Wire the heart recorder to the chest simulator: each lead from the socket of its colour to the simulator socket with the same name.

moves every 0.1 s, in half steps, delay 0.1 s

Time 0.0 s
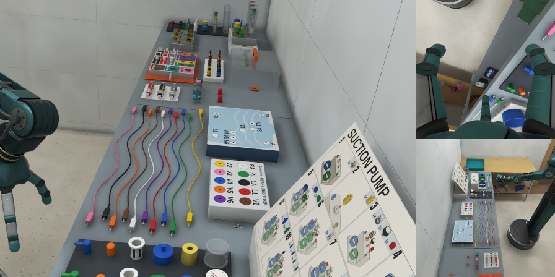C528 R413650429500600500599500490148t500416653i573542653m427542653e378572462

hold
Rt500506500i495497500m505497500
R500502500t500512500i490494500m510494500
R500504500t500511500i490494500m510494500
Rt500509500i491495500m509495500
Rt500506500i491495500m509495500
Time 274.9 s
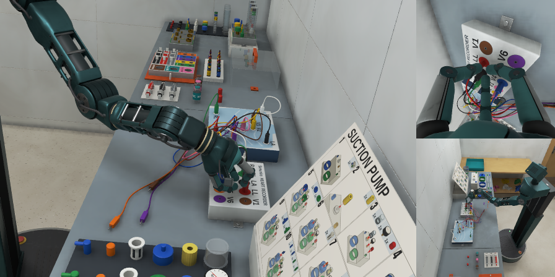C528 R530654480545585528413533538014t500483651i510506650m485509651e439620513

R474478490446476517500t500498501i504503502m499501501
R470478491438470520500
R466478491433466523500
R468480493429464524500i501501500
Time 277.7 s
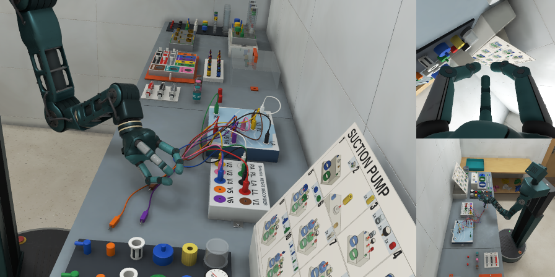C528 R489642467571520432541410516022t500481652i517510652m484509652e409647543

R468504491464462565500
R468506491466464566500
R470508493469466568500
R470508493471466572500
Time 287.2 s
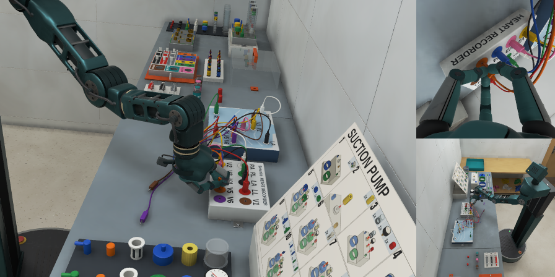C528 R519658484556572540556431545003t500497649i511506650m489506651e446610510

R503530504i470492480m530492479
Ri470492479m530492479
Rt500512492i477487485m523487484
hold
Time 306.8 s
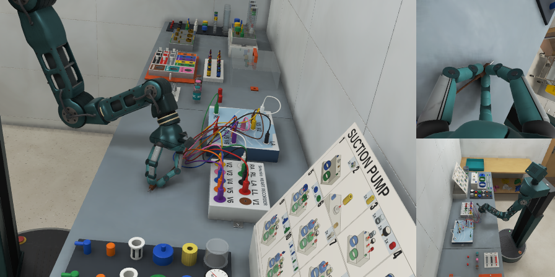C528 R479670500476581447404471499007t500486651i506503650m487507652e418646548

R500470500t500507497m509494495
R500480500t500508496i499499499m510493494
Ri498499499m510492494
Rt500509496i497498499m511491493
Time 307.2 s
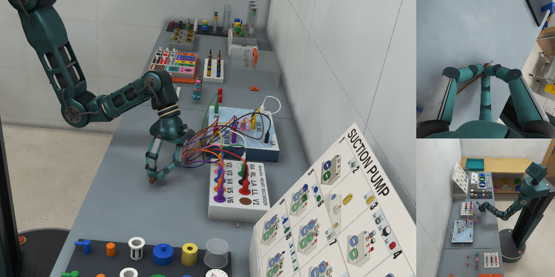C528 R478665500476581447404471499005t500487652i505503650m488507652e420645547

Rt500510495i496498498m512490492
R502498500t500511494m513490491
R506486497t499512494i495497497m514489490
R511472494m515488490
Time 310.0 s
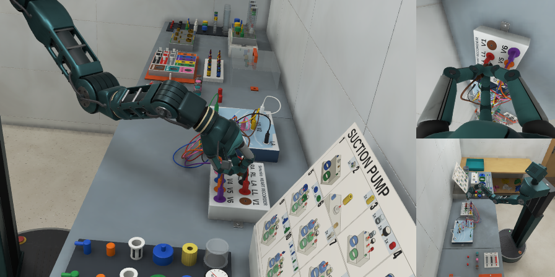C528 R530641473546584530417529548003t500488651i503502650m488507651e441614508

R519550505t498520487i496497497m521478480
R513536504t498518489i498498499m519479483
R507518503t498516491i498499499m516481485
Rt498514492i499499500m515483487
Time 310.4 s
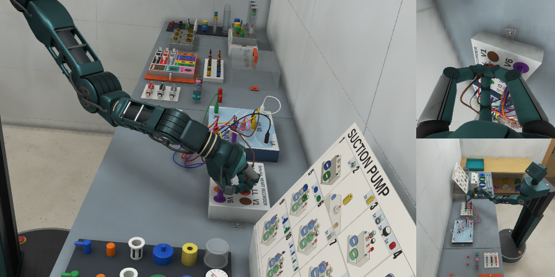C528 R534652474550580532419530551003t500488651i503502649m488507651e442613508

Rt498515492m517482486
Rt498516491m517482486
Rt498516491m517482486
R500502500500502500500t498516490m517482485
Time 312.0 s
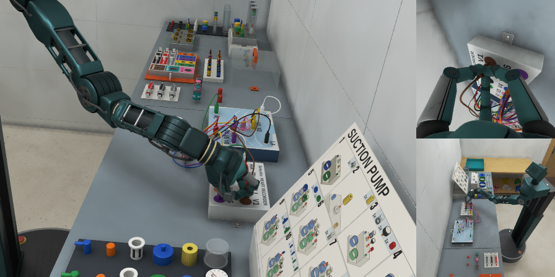C528 R534656473551580531420531551003t500488651i503502650m488507651e442613509

R500504500t498520488m521479481
R500506500t498520488m521479481
R500510502t498520488i495497497m521478481
R502514502t498520488m522478480
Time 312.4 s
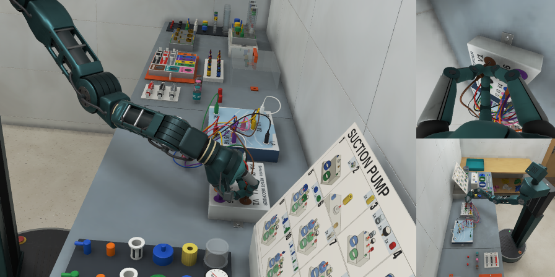C528 R534656473551580531420531551003t500488651i503502650m488507651e442614509

R502518502t498520488i496497498m522478480
R503520504t498520487i496498498m521478480
R503520504t498520487i497498498m521478480
R503524504t498520487m521478480
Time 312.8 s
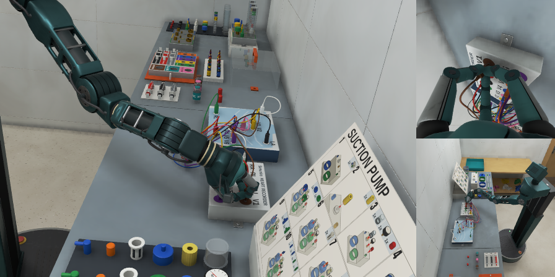C528 R534657473551580531420531551003t500488651i503502650m488507651e442613509

R503528506t498520488m521477481
R503530506t498520488m521477481
R503530506t498520488m521477481
Rt500518490i481489485m523487484
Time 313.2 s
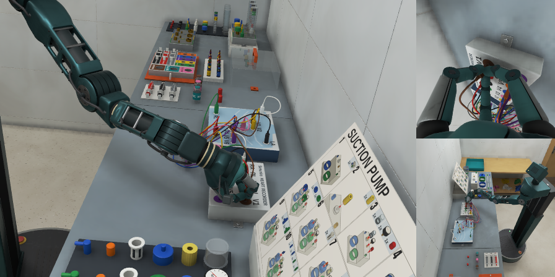C528 R534658473552580531421532552003t500488650i503502649m488507650e442613509

hold
hold
R503514504
R503510504t500514493i486492489m518489489
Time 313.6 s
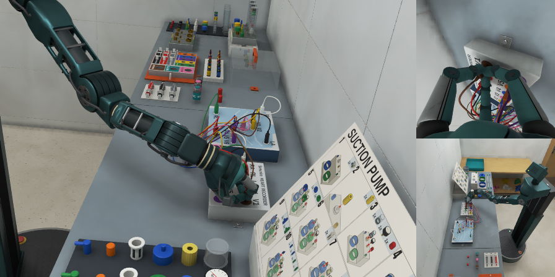C528 R534659473552580531420532551003t500488650i502501649m488507650e442613509

R502504502t500505498i495497497m507496497
R500500502t500499500i501500500m499500500
R500500502i502501500
Rt500499499i503502500m499501499
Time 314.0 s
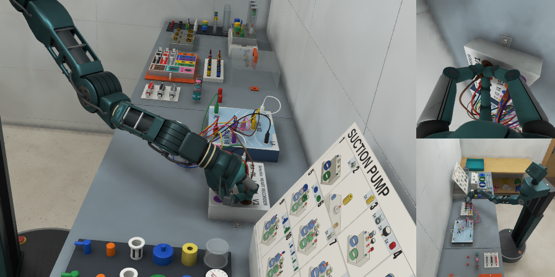C528 R534658473551580531420531551004t500486651i502501649m487507651e442613509

R500498502t500498499
R500498500m499501500
R498496498
R493492495
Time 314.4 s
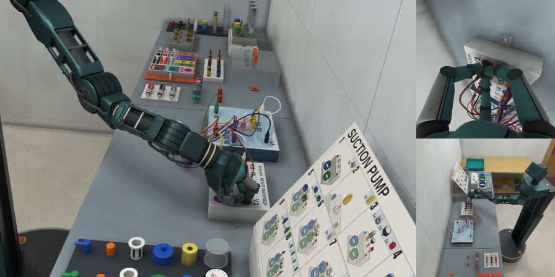C528 R534658473551580531420531551009t500484650i505503649m486508651e442614509

R487486492t500501500
R482480489t500500501i507504502
R475472486t500499502i509505503m500500501
R469460483t500495502i511506503m497502502
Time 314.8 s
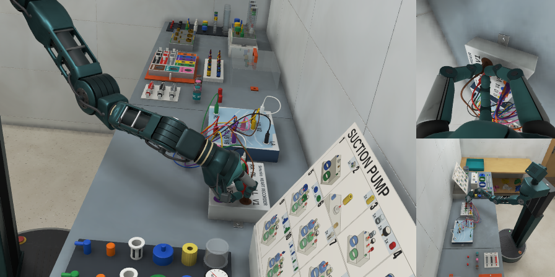C528 R532656472551580531420531551010t500484651i506504649m485508651e440615508

R463446484t500490501i513507502m492505501
R459436486t500485500i515509501m487507500
R455432495492496499500t500483500i516509501m485509500
R452432502484490499500t500483500i516509500m484509500
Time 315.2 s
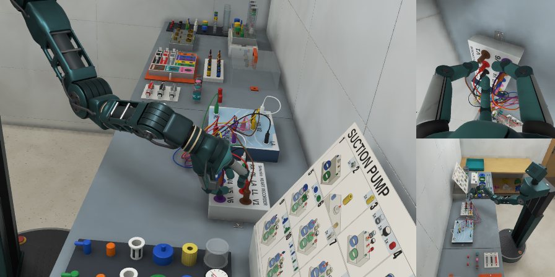C528 R524645469551580531420531551034t500474652i521512652m478513652e436617507

R449436512478488500500
R447442521476488500500
R442448532477488498500
R439456538478488500500
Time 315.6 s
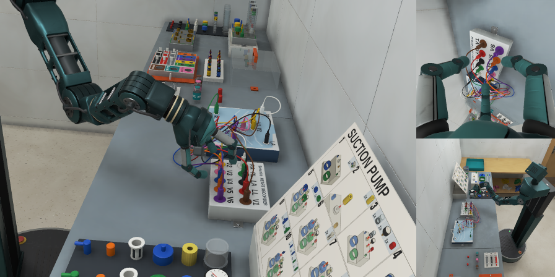C528 R513631470550584521417539540068t500457652i536521652m463521652e432622508

R440466542480488499500
R442474544482490499500
R448484541486492500500
R457490535490492502500
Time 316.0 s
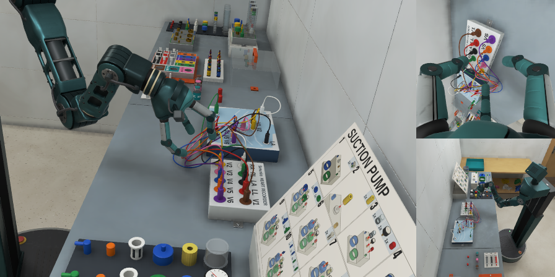C528 R500623479550586512415545528070t500457652i537521652m462522652e427629512

R468494526492494501500
R479496518494496501500
R489498510
hold
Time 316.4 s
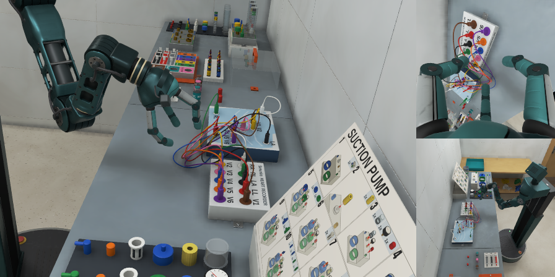C528 R493622484549587507414547521070t500457652i537521652m462522652e424632515

hold
hold
hold
hold
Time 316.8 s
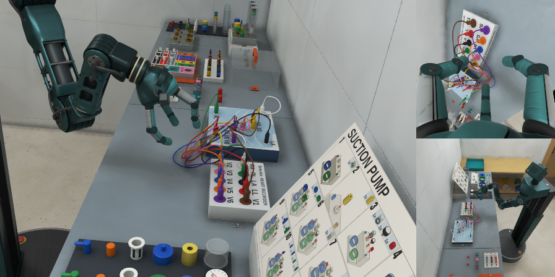C528 R493622485549587508414547521070t500457652i537521652m462522652e424632515

hold
hold
hold
hold
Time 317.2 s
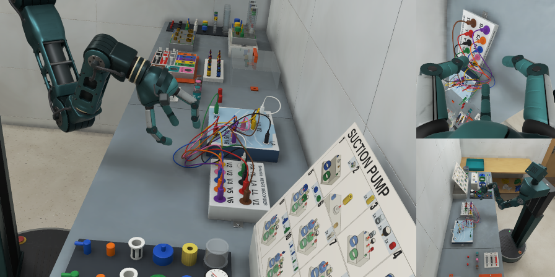C528 R493622485549587508414546521070t500457652i537521652m462522652e424632515

done
